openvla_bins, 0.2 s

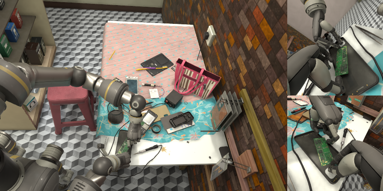R -105 279 1032, -24 22 94, 95 -14 28, 0, tips 12 31 105, 13 47 106, 5 37 62, -8 34 55, -18 33 50. L -64 217 1075, -11 63 77, 8 -77 64, 24, tips 13 -14 90, 13 -65 91, 5 -36 63, -8 -34 56, -18 -33 50. Camera 1022, 10 -58 -81

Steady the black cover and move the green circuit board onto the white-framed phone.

128 128 128 128 128 128 1 128 128 128 128 128 127 128 128 128 128 128 128 128 128 128 126 129 128 133 109 104 75 128 128 128 128 128 128 128 128 128 128 128 128 128 128 128
